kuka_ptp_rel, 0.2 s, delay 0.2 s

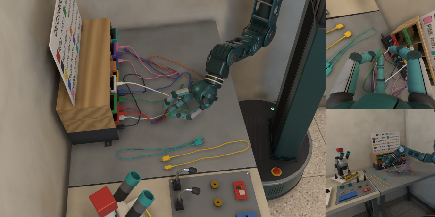R joints -58 -2 117 10 -62 81, 374 365 128, 82 34 -47, 53 -77 36, 20, tips 0 -12 152, 29 17 153, -8 5 154. Torso joints 654. Base. Camera 245 1081 1058, 13 -61 -78, -99 -14 -6

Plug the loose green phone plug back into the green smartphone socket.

PTP_REL {A1 4.54, A2 3.14, A3 -3.76, A4 0.54, A5 2.66, A6 -5.31}
GRIP(5.1)
